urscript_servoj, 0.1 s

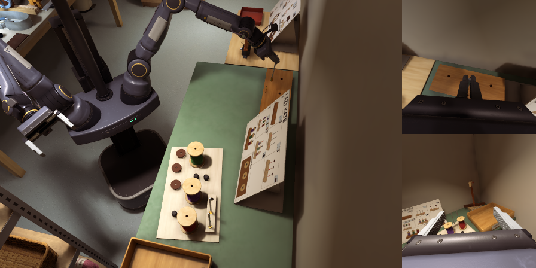R joints 2 -22 -6 135 115 25 42, 432 -219 399, 94 32 -7, 32 -94 -9, 110. L joints 64 20 17 75 149 -29 15, 417 734 239, 42 53 -74, 78 -62 -1, 5. Torso joints 494. Camera 1125 -69 1089, -52 28 -81, 54 84 -6
servoj([0.0281, -0.3794, -0.0993, 2.3528, 2.0063, 0.4383, 0.7327]) # right
rq_move(0) # right
servoj([1.1169, 0.3549, 0.3027, 1.3132, 2.6020, -0.5089, 0.2553]) # left
rq_move(244) # left
set_torso([0.494])

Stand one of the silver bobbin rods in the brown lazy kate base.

servoj([0.0265, -0.3812, -0.0982, 2.3508, 2.0045, 0.4339, 0.7365]) # right
servoj([1.2723, 0.4719, 0.4644, 1.1493, 2.5287, -0.5680, 0.2425]) # left
rq_move(255) # left
set_torso([0.493])
